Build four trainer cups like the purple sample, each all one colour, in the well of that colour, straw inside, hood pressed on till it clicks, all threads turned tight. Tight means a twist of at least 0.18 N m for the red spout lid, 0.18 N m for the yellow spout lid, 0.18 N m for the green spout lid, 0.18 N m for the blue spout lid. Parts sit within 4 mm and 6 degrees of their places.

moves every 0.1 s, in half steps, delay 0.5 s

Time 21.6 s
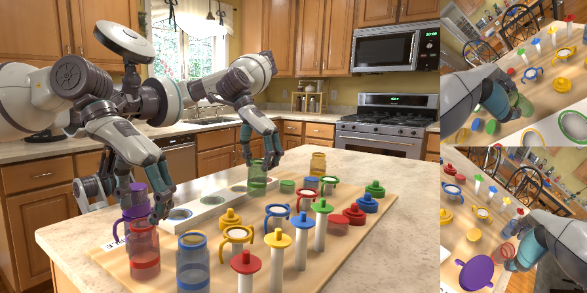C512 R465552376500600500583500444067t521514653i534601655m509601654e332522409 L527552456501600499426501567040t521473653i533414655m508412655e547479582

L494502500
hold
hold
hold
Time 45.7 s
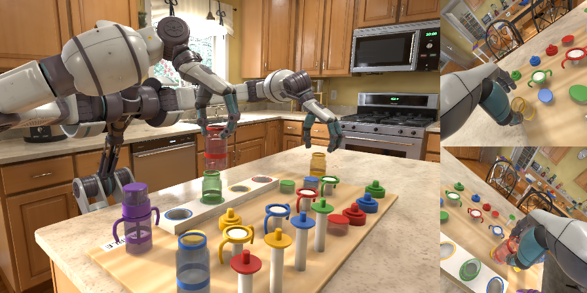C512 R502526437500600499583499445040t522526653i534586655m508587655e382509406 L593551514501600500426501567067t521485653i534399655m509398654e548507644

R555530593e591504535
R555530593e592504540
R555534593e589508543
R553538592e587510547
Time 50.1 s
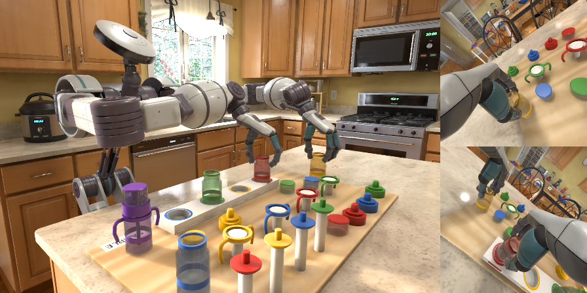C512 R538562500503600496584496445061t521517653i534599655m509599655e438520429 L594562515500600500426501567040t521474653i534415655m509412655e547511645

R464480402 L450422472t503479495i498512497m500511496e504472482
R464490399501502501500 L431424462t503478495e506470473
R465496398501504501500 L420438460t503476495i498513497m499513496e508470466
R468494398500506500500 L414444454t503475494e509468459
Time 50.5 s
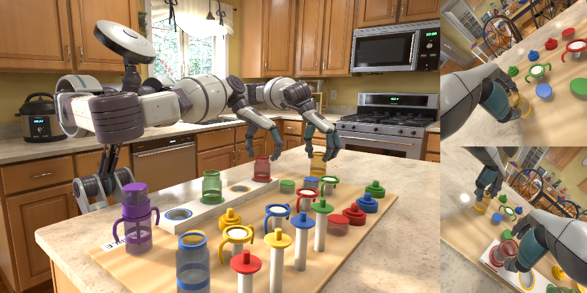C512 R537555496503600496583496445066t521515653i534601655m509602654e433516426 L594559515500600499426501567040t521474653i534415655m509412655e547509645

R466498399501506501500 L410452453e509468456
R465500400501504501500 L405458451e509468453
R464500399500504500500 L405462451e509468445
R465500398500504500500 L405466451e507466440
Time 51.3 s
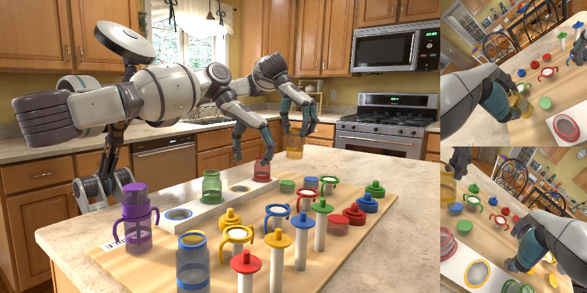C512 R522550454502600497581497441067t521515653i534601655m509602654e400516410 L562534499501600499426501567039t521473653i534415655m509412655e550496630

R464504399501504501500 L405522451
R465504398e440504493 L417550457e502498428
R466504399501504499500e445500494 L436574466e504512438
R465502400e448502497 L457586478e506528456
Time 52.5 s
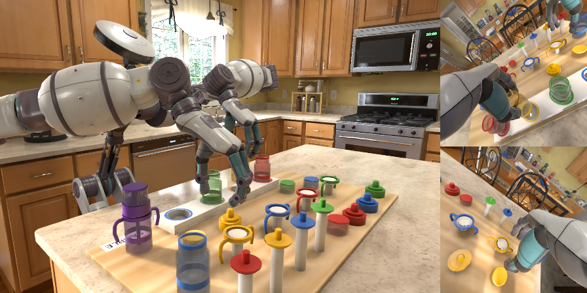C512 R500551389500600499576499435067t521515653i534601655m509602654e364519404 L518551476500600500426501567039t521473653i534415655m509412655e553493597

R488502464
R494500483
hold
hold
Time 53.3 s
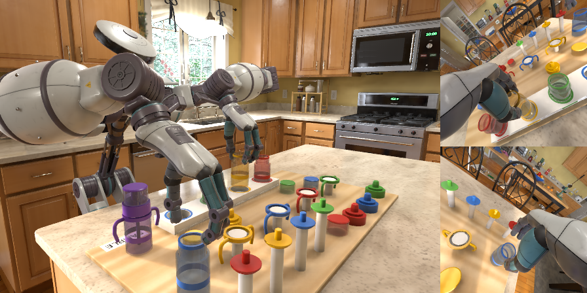C512 R490552362500600500574500433067t521515653i534601655m509602654e359520404 L518553476500600499426501567040t521474653i534416655m509412655e553494597

L500526500
L500526500
L500522500
L500514500
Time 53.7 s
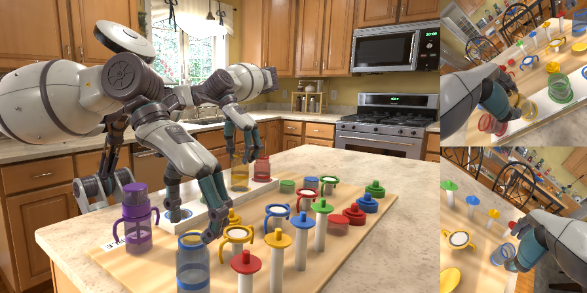C512 R490552362500600500574500433067t521515653i534601655m509602654e359520404 L518554476501600499426501567040t521474653i534416655m509412655e553495597

L500508500
hold
hold
hold
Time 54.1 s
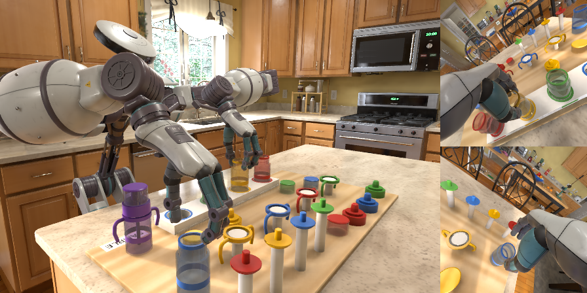C512 R490552362500600500574500433067t521515653i534601655m509602654e359520404 L518559476502600498426502567040t521474653i534416655m509412655e553498596

R500516500t500504500i500497500m500497500 L500502500t502487498i499507499m500507498
R497532500t500506500i500495500m500495500 Lt500499500i500501500m500501500
R499542499i500495500 Lt500501500i500499500m500499500
R499540499t500504500i500495500m500495500
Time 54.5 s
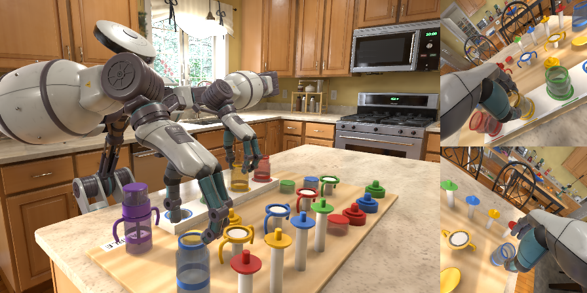C512 R490552362500600500574500433067t521515653i534601655m509602654e359520404 L518560476502600498426502567040t521474653i534416655m509412655e554499596

R500532500499500501500t500503500i500495500m500495500 L500504500t500501500i500499500m500498500
R500520500t500503500i500495500m500495500 Lm500498500
R501510501t500503500i500495500m500495500 Lt500504500i500495500m500495500
Rt500503500i500495500m500495500 Lt500508500i499488499m500493500
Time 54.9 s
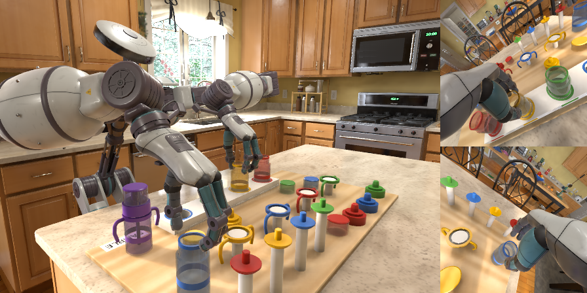C512 R490557362500600500574500433057t521520653i534597655m509597654e358522404 L518560476502600498426502567042t521475654i534414655m509412655e554499596

R500500500t500504500i500495500m500496500 Lt500509499i499488499m500493499
Rt500504500i500495500m500496500 Lt500504500i500493500
Rt499500500i500499500m499500500 Lt501500500i500499500m500498500
Rt500508499i499496499m500496499
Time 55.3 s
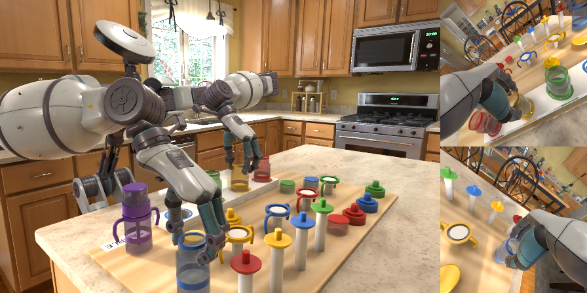C512 R490563362500600499574500433048t522523653i534591655m509591654e358524405 L518561476502600498426502567046t521477653i534412655m509409655e554499596

Rt501518497i499492498m500493498 Lt500498500
Rt503524494i499489497m500490496 Lt500499500
R500496500t502523495m499489496 L500496500t500501500i500498500m500498500
R499482504t502523495i499487497m499486496 L500482500t500505500i500495500m500495500
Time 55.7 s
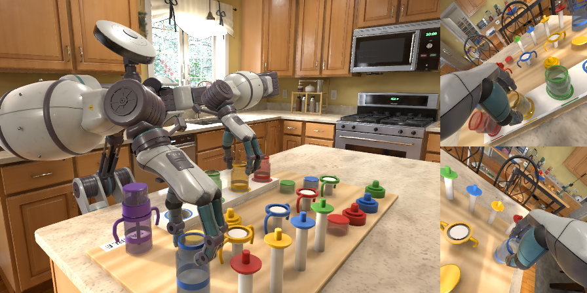C512 R490563362500600499574500433043t521524653i534587655m509588655e358524405 L518561476502600498426502567062t521484653i534401655m509402654e554499596

R498464514e496480499 L503462500t500508500i500492500m500492500e496472502
R490452546t503522495i498486497m500490497 L514440494t500508500i500493500m500493500
R482452577 L528430485
R477464597 L552452472i500498500
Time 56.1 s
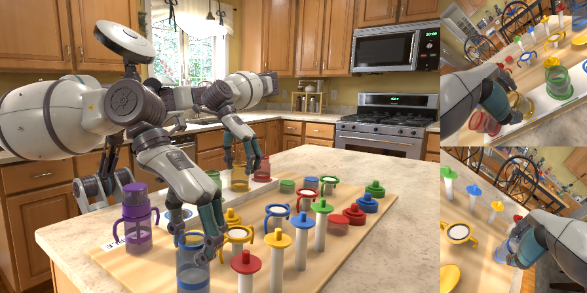C512 R490562362500600499574500433040t521527653i534587655m509588655e358524405 L517561476502600498426502567061t522483653i534402654m509401655e554499596

R476474601 L574484460501498501500e500500492
R476486604 L585516454e501508487
R477490605e477492503 L587528453
R476494607e482490502 L581536456
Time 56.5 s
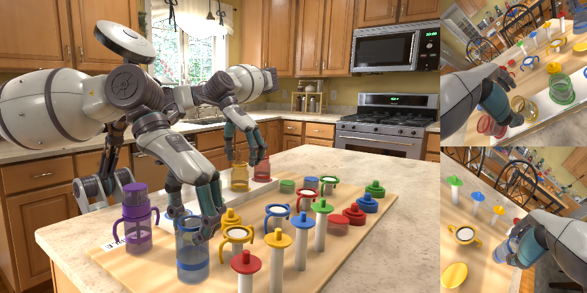C512 R488554371500600499574499433038t522527653i534586655m508585654e355520405 L520550474502600498426502567078t521491653i534393655m510393655e553494597

R474492608e487490502 L580536457499500499500
R472500608e493496502 L578544458
R477498605e494494500 L580538457499500499500
R477508597e503498500 L573540461
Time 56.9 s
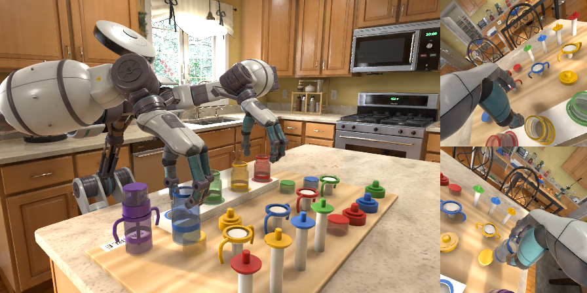C512 R482550393500600498574498433038t522527653i534586655m508585654e349519405 L537550465500600500425500567079t521492653i534393655m510393655e553495594

R481512584e504502498 L564534464
R487518560e504504498 L546524472
R492520534 L529516484
R496512513 L513508493
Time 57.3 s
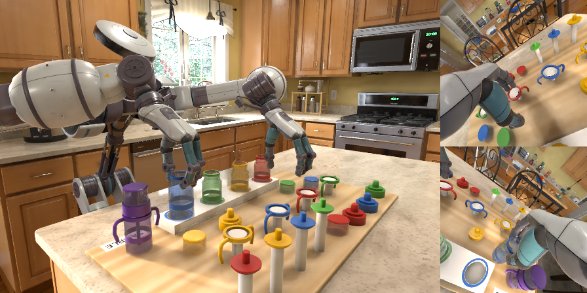C512 R477549415501600498574498433038t522527653i534586655m508585654e346518406 L554558456500600500426500567079t521492653i534392655m510393655e553500589

R499504504
L500500500500500500500
hold
L500500500
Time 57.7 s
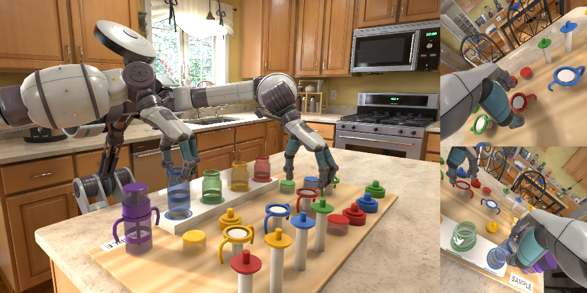C512 R474553428500600499574499433038t522527653i534586655m508585654e347518406 L565563451500600500426500567079t521492653i534392655m510393655e553503584

hold
hold
R499508501497500500500
R499516501494500500500
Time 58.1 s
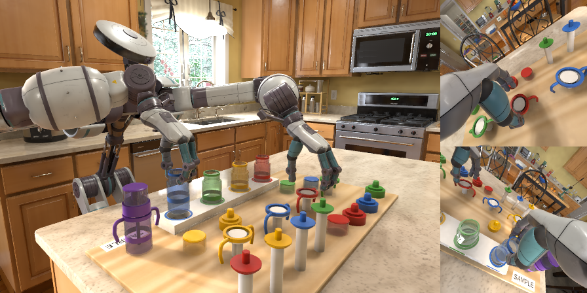C512 R474553429500600499574499433038t522527653i534586655m508585654e347518406 L565563450500600500425500567079t521492653i534392655m510393655e553504584

R499524501
R500526500497500500500
R500526500
R500520500
R500514500
R500508500
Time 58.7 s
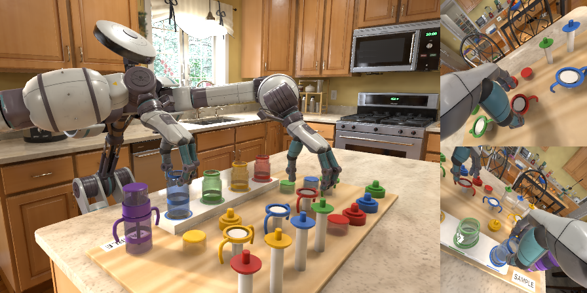C512 R474556429500600497574498433038t522527653i534586655m508585654e347520406 L565564450500600500425500567079t521492653i534392655m510393655e553504584

R500504500
hold
hold
R500502500t501517496i498489497m500493498
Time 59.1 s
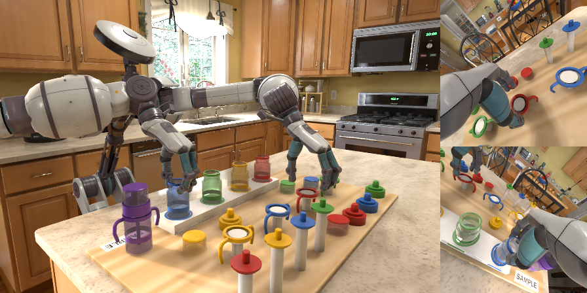C512 R474560429500600496574497433038t522527653i534586655m508585654e347522406 L565564450500600500425500567079t521492653i534392655m510393655e553504584

Rt500506499i499496499m500498499
Rt500499500i500501500m500501500
hold
Ri500501500m500501500
Rt500499500i500501500m500501500
Rt500497500i500503500m500503500
R500502500t500493500i500508500m500509501
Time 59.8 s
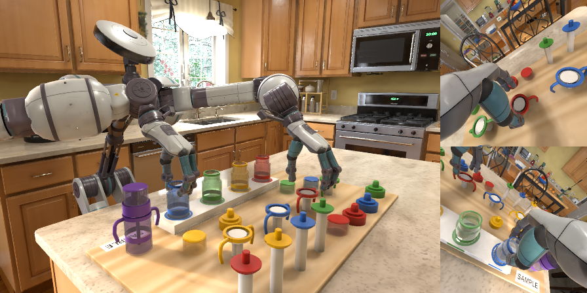C512 R474561429500600496574497433042t522525653i534588655m508586654e347522406 L565564450500600500425500567079t521492653i534392655m510393655e553504584

Rt500492500i499510500m500514501
Rt500495500i499506500m501514501
Rt500499500m501508500
Rm500499500
Lt500498500i500502500m500501500
Rm500497500 L500510500t500495500i500505500m500505500
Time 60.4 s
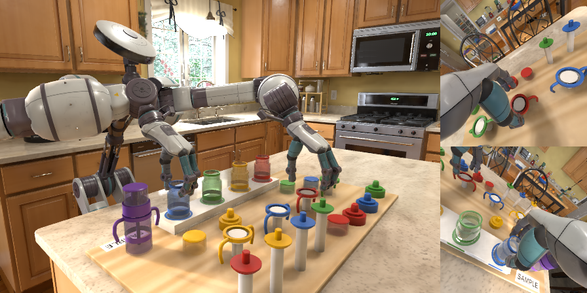C512 R474561429500600496574497433056t521519653i534596655m508595654e346522406 L565564450500600500425500567079t521492653i534392655m510393655e553504584

L500522500t500495500i500505500
L500532500499500499500t500495500i500505500m500505500
L500532500t500496500i500505500m500505500
L500526500t500496500i500505500m500505500
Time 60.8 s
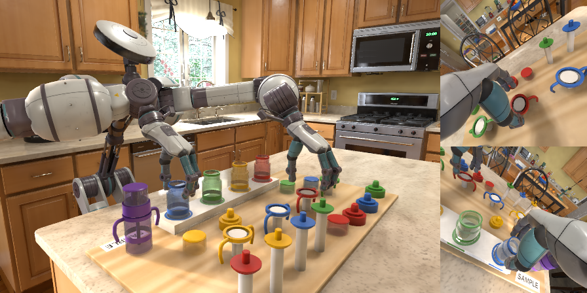C512 R474562429500600496574497433061t521518653i533598655m509600654e346522406 L565564450500600500425500567079t521492653i534393655m510393655e553504584

L500516500t500496500i500505500m500505500
L500508500t500496500i500505500m500505500
Lt500496500i500505500m500505500
Lt500501500i500505500m500505500
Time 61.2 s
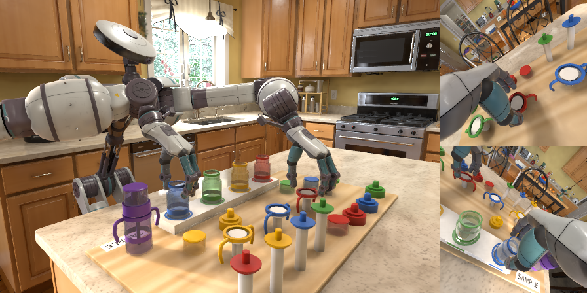C512 R474562429500600496574497433061t521518653i533598655m509599654e346522406 L565569450501600499425501567066t522486653i534400655m509399655e553507584

Lt500497500i500501500m500501500
Lt500490499i499502500m499503499
Lt501482498i499505499m499505498
Lt501483498i499507499m500507498
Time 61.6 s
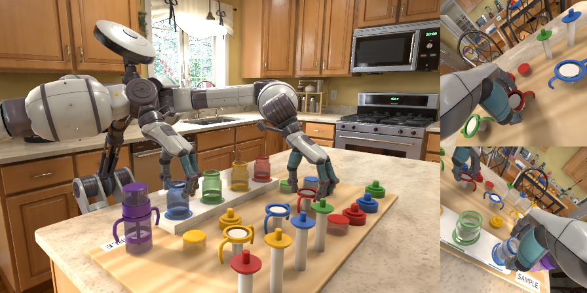C512 R474562429500600496574497433061t521518653i533598655m509599654e346522406 L565571450501600499425501567057t522482653i534405655m509405655e553508584

Lt501482498i500510499m500509498
R500498500t500498500i500502500m500501500 L500498500
R500484500t500495500i500505500m500504500 L500484500
R501464499t500492500i500508500m500508500 L499462501
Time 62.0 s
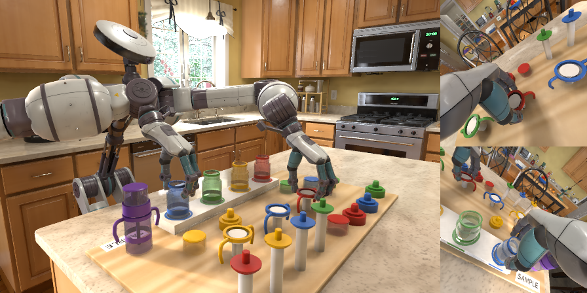C512 R474562429500600496574497433061t521518653i533598655m509599654e346522406 L565571450501600499425501567055t521481653i533406655m509406655e553508584

R508442491t500492500i500507500m500507500e510472498 L499432504500498500500e500464506
R519432480e520468497 L495410509e497452509
R539448459503500500500m500502500e531480496 L489398520500498500500e496452518
R558482442503498500500e540496496 L484404532e496458530
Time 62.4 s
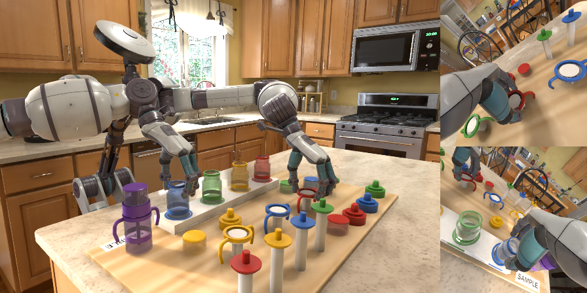C512 R474560429500600496574497433064t521516653i533600655m509600654e347522406 L565570450501600499425501567054t521481653i534407655m509406654e553508584

R566512433e542508496 L476418549501496501500e497458544
R566528433501498499500e541514498 L466434564501494501500e497464555
R563536433e541518498 L459442577e499472565
R562538435e542518499 L457446583501496501500e497478569
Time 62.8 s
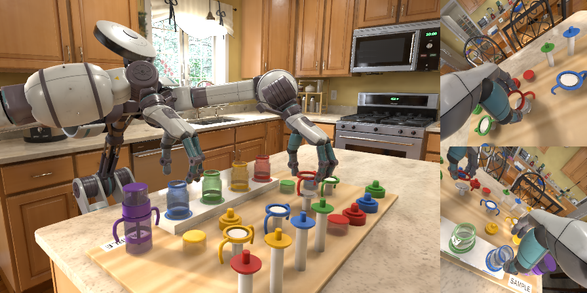C512 R478548424500600497574498433078t521508653i534607655m509607654e351517405 L564553453501600499425501566054t521481653i534407655m509406654e553499587

R561540436500500497500e544518500 L457452586501496501500e495480569
R562542438e545518502 L455454585501496501500e492480570
R557542441500498500500 L457452583501496501500e490480568
R551536446 L457456583503496503500e489482564
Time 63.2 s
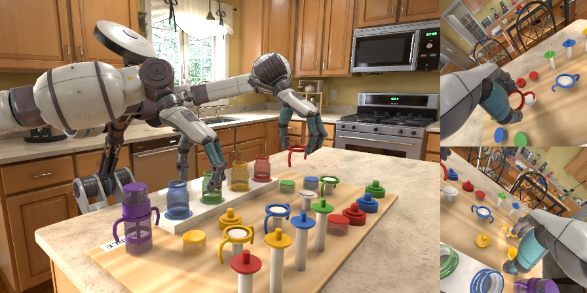C512 R492553410500600499575500434079t521508653i534607655m509608654e360519404 L557538465501600498423502564054t521481653i534407655m509406654e552492598

R537524461 L458488579503494503500
R523516475 L462526572501494501500
R511510488 L474568550503494500500
R504504496500500497500 L485592527e505534524
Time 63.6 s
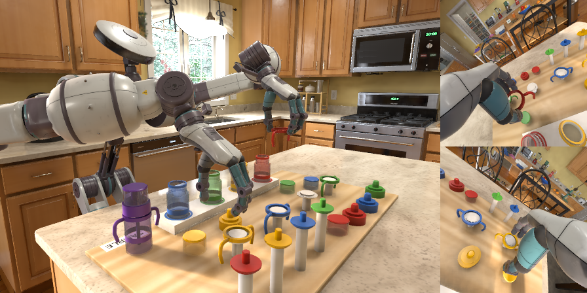C512 R505561397499600500576501435079t521508653i534607655m509608654e370522404 L548527483501600498421502561054t521481653i534407655m509406654e551488614

L492598512503496503500e506534506
R500502497 L494588506e506532503
L497564503501498501500
L500542503500498500500
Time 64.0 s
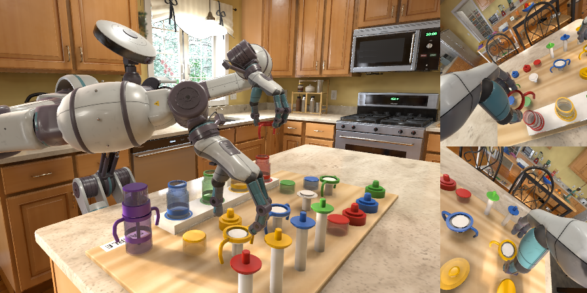C512 R510564391499600500576500435079t521508653i534607655m509608654e375524405 L540531498501600498418502558054t521481653i534407655m509406654e550491625

L501520501
hold
hold
hold
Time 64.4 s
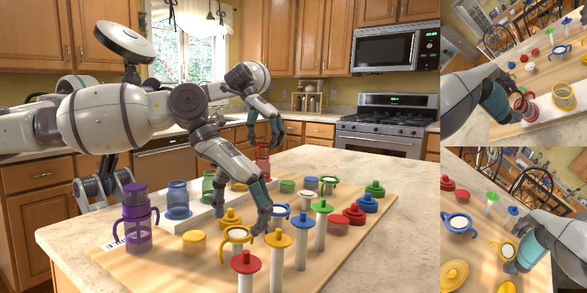C512 R510565391500600500576500435079t521508653i534607655m509608654e375524405 L539549500500600500417500556054t521481653i534407655m509406654e551497626

hold
L500502500
L499506501497498500500
L497510500497496500500
L499510501
L499510501499498501500
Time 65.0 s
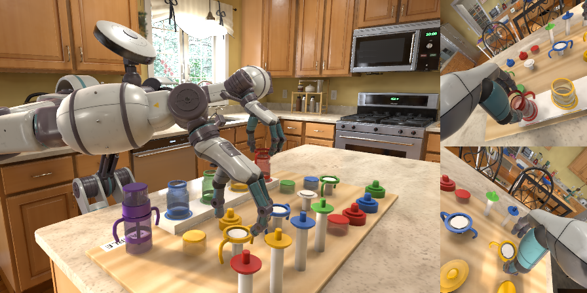C512 R510565391500600500576500435079t521508653i534607655m509608654e375524405 L539552500500600499417500555054t521481653i534407655m509406654e551499626

L500510500
L500510500
L500512500t502482497i498509498
L500512500
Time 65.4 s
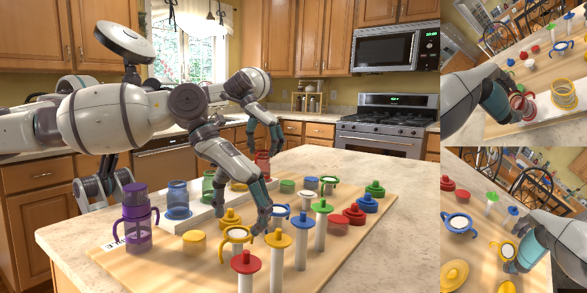C512 R510564391500600500576500435079t521508653i534607655m509608654e375524405 L539554500500600498416501554054t521481653i534407655m509406654e552500626

L500510500
L500510500
L500510500
L500510500
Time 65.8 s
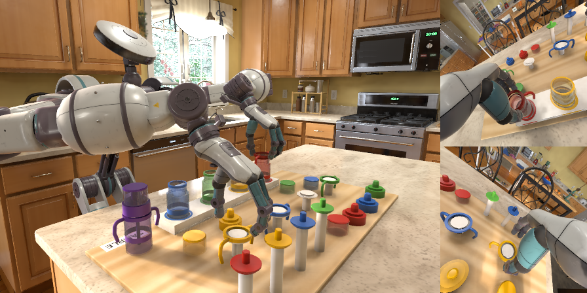C512 R510564391500600500576500435079t521508653i534607655m509608654e375524405 L539555500499600498416501554054t521481653i534407655m509406654e552500627

L500510500
L500512500e500500500
L500510500e500496503
L500510500
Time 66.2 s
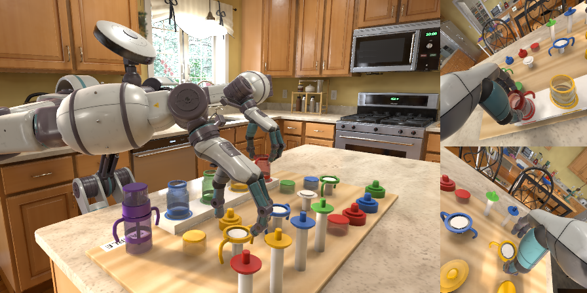C512 R510565391500600500576500435079t521508653i534607655m509608654e375524405 L539558500500600498416501554054t522481653i533407655m509406654e552502626

L499512501
L500508500
hold
R500500500 L500500500
